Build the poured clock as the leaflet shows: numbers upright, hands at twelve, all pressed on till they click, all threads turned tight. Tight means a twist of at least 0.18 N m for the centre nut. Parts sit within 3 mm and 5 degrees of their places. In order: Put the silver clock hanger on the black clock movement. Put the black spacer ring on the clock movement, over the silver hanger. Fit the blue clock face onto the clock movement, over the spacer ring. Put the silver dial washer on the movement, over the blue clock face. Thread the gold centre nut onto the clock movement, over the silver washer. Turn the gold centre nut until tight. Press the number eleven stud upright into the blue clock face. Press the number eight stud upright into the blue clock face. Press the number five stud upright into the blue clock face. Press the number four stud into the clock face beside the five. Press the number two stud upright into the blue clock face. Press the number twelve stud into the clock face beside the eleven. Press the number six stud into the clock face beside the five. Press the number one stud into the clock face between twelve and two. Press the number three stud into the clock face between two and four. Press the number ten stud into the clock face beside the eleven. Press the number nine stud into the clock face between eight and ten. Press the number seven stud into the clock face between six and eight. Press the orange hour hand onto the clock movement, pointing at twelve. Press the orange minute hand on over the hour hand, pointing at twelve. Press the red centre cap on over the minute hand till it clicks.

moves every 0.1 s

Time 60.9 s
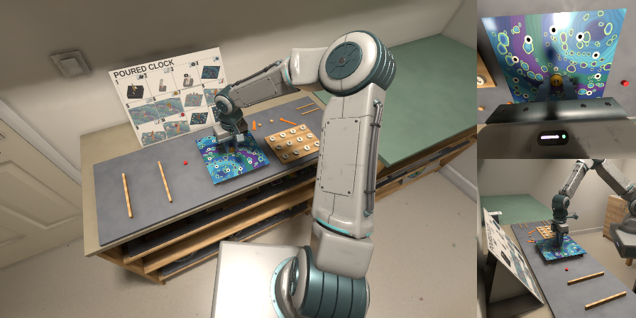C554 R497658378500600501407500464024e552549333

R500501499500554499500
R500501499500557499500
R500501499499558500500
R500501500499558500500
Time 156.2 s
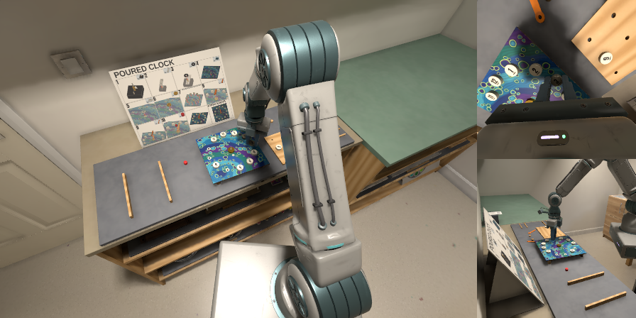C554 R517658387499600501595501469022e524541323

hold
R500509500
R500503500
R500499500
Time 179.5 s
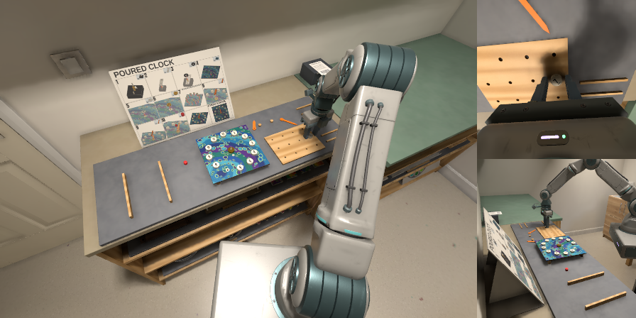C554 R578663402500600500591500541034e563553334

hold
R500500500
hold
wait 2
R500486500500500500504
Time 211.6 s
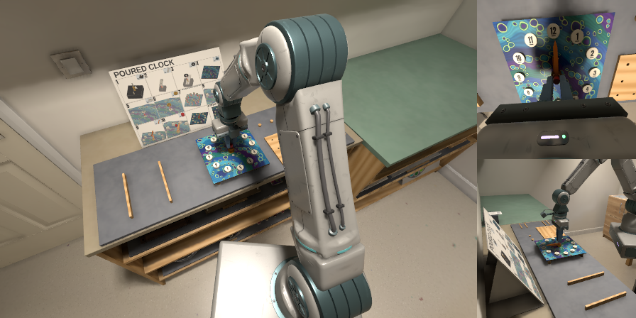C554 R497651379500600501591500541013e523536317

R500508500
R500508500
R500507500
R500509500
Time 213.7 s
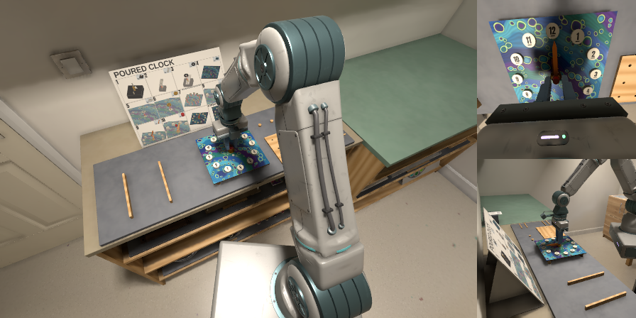C554 R497653379500600501591500541021e523537318

R502475500
R511465498
R523463497
R537470496
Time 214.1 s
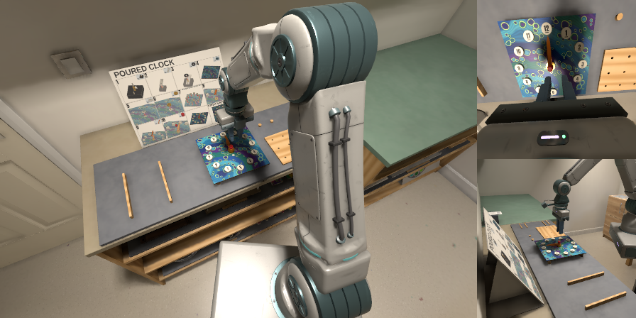C554 R501641378500600501591500541021e527531311

R546480496
R551487495
R551488495
R551488494
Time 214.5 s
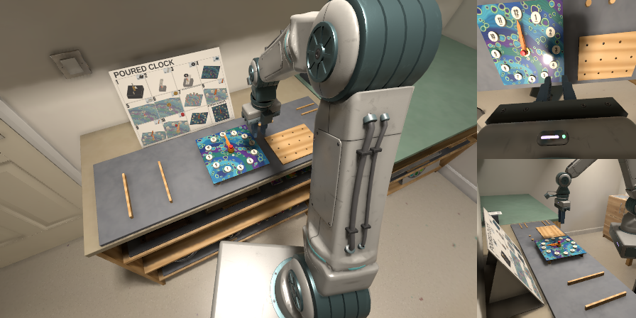C554 R524633376500600501591500541021e536526305

R549489494
R543490496
R533492496
R519495498
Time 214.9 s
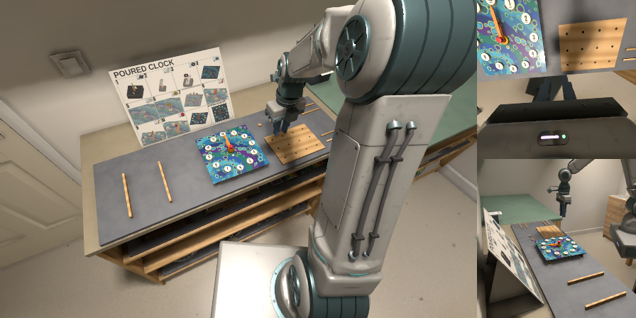C554 R540629373500600501591500541021e542524300

R507499499500500500500
hold
hold
hold
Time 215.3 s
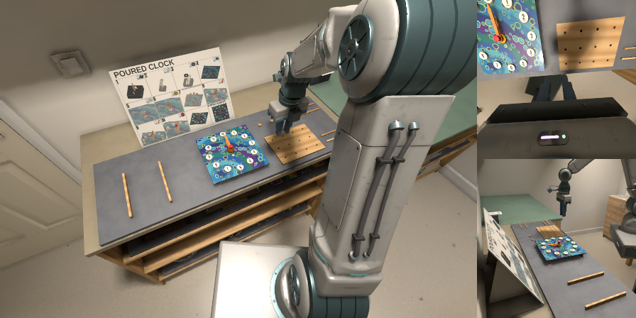C554 R540629373500600501591500541021e542524300

hold
hold
hold
hold
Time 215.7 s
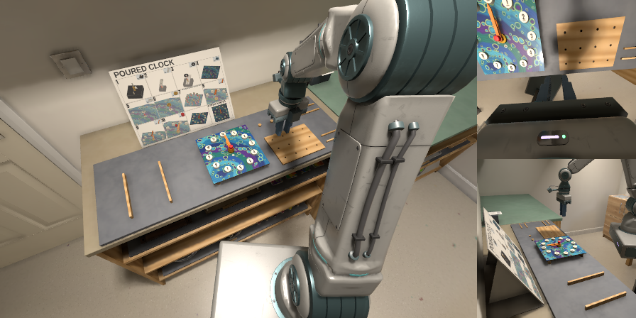C554 R540629373500600501591500541021e542524300

hold
hold
hold
hold
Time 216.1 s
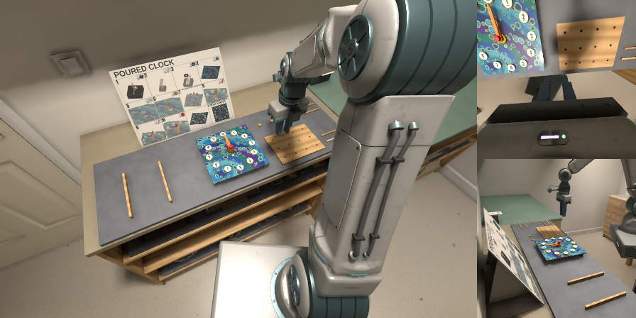C554 R540629373500600501591500541021e542524300

done
